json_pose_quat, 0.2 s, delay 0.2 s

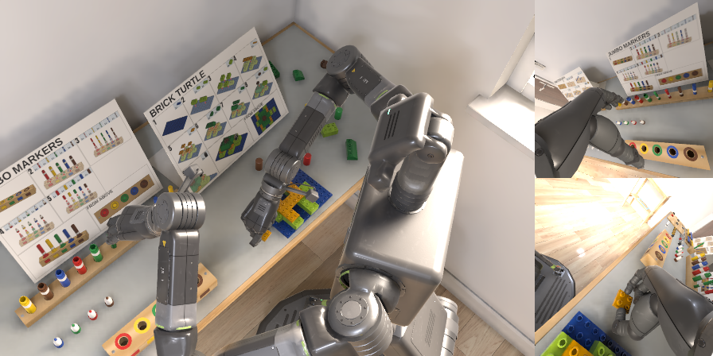R 282 -96 28, 0 0 -100, 24 97 0, 16, tips 17 25 107, 17 67 108, 6 44 63, -10 41 57, -22 41 52. L 471 136 335, 0 0 -100, -100 0 0, 96, tips 15 12 123, 21 -106 124, 4 -106 125, -13 -107 122, -28 -104 102. Base. Camera 92 596 1455, 14 -51 -85, -95 -32 4
{"right": {"position": [0.282, -0.096, 0.028], "rotation": [0.001, 0.122, 0.993, -0.001], "gripper": 0.016, "thumb": [0.017, 0.025, 0.107], "index": [0.017, 0.067, 0.108], "middle": [0.006, 0.044, 0.063], "ring": [-0.010, 0.041, 0.057], "little": [-0.022, 0.041, 0.052]}, "left": {"position": [0.471, 0.136, 0.335], "rotation": [0.001, 0.707, -0.707, -0.001], "gripper": 0.096, "thumb": [0.015, 0.012, 0.123], "index": [0.021, -0.106, 0.124], "middle": [0.004, -0.106, 0.125], "ring": [-0.013, -0.107, 0.122], "little": [-0.028, -0.104, 0.102]}, "base": [0.000, 0.000, 0.000]}

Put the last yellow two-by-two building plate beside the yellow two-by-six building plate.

{"right": {"position": [0.233, -0.181, 0.051], "rotation": [0.003, 0.181, 0.983, -0.003], "gripper": 0.001, "thumb": [0.018, 0.036, 0.102], "index": [0.019, 0.055, 0.102], "middle": [0.006, 0.045, 0.062], "ring": [-0.010, 0.044, 0.055], "little": [-0.021, 0.041, 0.051]}, "left": {"position": [0.470, 0.135, 0.335], "rotation": [0.001, 0.707, -0.707, 0.000]}}
